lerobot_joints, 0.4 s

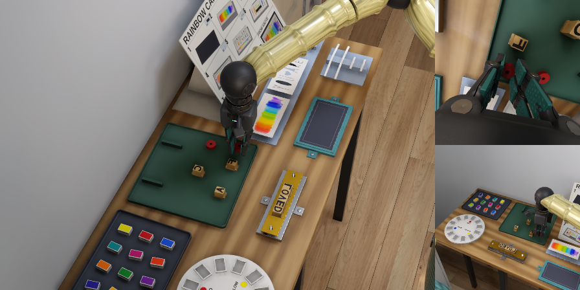R joints 112 29 74 101 108 82 -36, 727 -18 50, 0 0 -100, 97 24 0, 20. Torso joints 474. Camera 130 1000 1472, 35 -53 -77, -86 -51 -3
{"j1.pos": 112.1, "j2.pos": 29.0, "j3.pos": 73.6, "j4.pos": 100.5, "j5.pos": 107.8, "j6.pos": 81.8, "j7.pos": -36.2, "grip.pos": 18, "t1.pos": 474.1}

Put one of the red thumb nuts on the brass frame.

{"j1.pos": 111.5, "j2.pos": 31.2, "j3.pos": 77.5, "j4.pos": 106.3, "j5.pos": 107.4, "j6.pos": 84.3, "j7.pos": -61.3, "grip.pos": 9, "t1.pos": 473.4}
